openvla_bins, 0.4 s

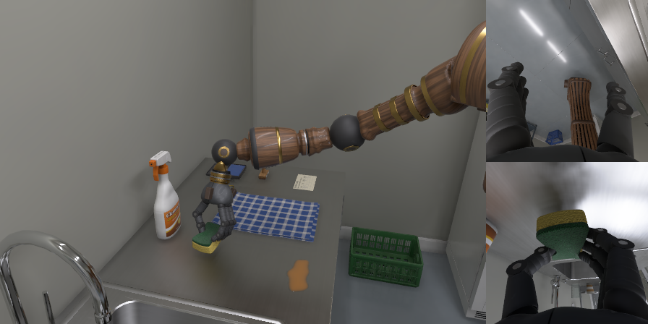R -93 202 1094, -18 98 3, 89 18 -42, 37, tips 0 -26 144, 23 29 146, 0 29 146, -23 27 146. L 188 386 259, 1 91 41, -48 -36 80, 126, tips 0 76 145, 23 -74 147, 0 -74 147, -23 -74 147. Camera 702, -1 -91 -41

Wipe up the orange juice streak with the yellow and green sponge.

128 128 128 128 128 128 54 128 124 129 128 129 128 128 130 128 128 130 129 128 128 128 128 128 128 255 128 128 128 128 128 128 128 128 128 128 128 128
